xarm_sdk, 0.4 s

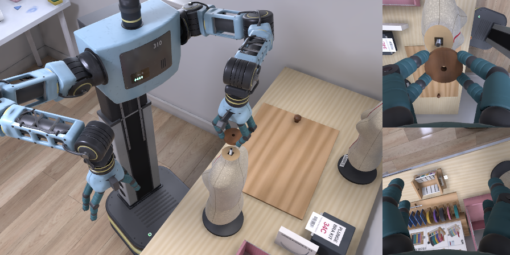R 409 -348 1184, 0 0 -100, 0 100 0, 112, tips 19 -66 131, 19 66 131, -19 66 131, -19 -66 131. L 491 10 1227, -1 1 -100, -96 -27 1, 35, tips 19 21 130, 19 -30 131, -19 -29 131, -19 23 131. Base. Camera 924 -525 1996, -51 45 -74, 66 75 0
right.set_servo_cartesian([409.3, -347.7, 1184.2, -180.0, -0.1, 179.9])
right.set_gripper_position(850)
right.move_thumb(18.6, -65.8, 131.2)
right.move_index(18.6, 65.7, 131.2)
right.move_middle(-18.6, 65.7, 131.2)
right.move_ring(-18.6, -65.7, 131.2)
left.set_servo_cartesian([490.6, 9.7, 1227.0, 179.5, 0.6, -74.3])
left.set_gripper_position(268)
left.move_thumb(18.6, 21.3, 130.3)
left.move_index(18.6, -30.1, 130.8)
left.move_middle(-18.6, -28.9, 130.9)
left.move_ring(-18.6, 23.2, 130.5)
base.move(0.0, 0.0, 0.0)

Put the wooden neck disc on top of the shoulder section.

right.set_servo_cartesian([409.0, -347.0, 1184.7, -180.0, 0.0, 179.9])
left.set_servo_cartesian([507.6, -12.3, 1218.6, 180.1, 0.2, -74.3])
left.set_gripper_position(156)
left.move_thumb(18.8, 6.3, 125.3)
left.move_index(19.6, -4.2, 122.8)
left.move_middle(-17.6, -3.0, 122.0)
left.move_ring(-17.6, 0.3, 121.6)
base.move(-0.1, 0.0, 0.0)
